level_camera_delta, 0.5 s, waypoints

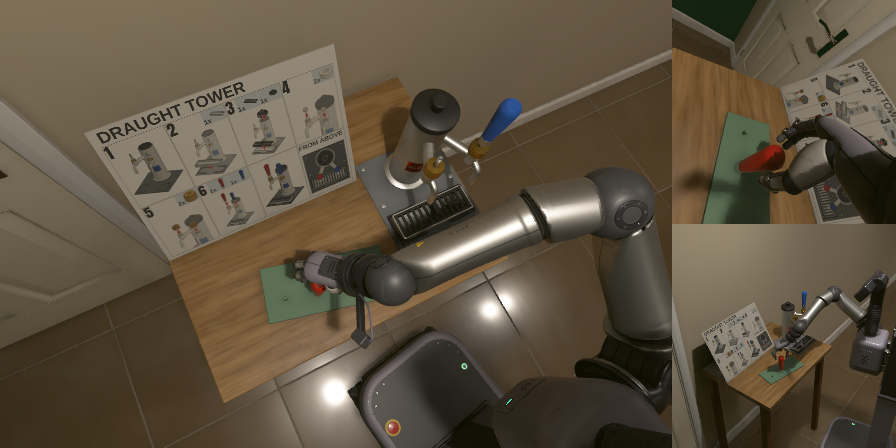R 22 755 138, 1 100 0, -91 0 41, 43, tips 13 11 104, 20 67 105, 6 67 106, -8 34 55. Base. Camera 1668, 6 95 31, 100 -7 0

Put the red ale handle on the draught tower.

R500505500500500500469t501517498i499488499m499488498r500500497 B500500500
